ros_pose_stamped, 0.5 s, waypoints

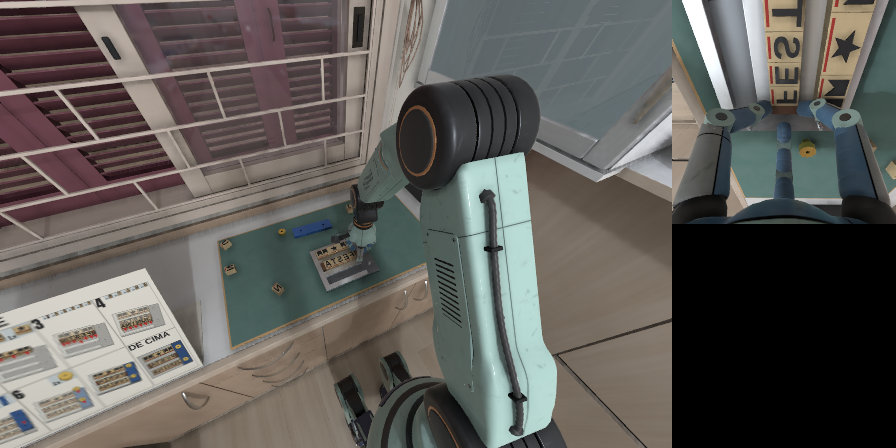R 415 -67 44, -1 0 -100, 87 -50 -1, 26, tips 0 -23 147, 21 13 146, -13 8 145. Base. Camera 49 179 685, 60 -26 -75, -40 -92 0
pose: {position: {x: 0.4148, y: -0.0673, z: 0.0438}, orientation: {x: -0.865, y: -0.501, z: 0.004, w: 0.004}}
gripper: {position: 0.0262}
thumb: {thumb_x: 0.0000, thumb_y: -0.0234, thumb_z: 0.1467}
index: {index_x: 0.0205, index_y: 0.0130, index_z: 0.1464}
middle: {middle_x: -0.0133, middle_y: 0.0080, middle_z: 0.1450}
base: {forward: 0.0000, left: 0.0000, turn_left: 0.000}

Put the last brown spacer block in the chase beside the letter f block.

pose: {position: {x: 0.4146, y: -0.0650, z: 0.0436}, orientation: {x: -0.865, y: -0.501, z: 0.004, w: 0.004}}
gripper: {position: 0.0280}
thumb: {thumb_x: 0.0000, thumb_y: -0.0255, thumb_z: 0.1467}
index: {index_x: 0.0220, index_y: 0.0143, index_z: 0.1462}
middle: {middle_x: -0.0153, middle_y: 0.0090, middle_z: 0.1450}
base: {forward: 0.0001, left: 0.0000, turn_left: 0.000}
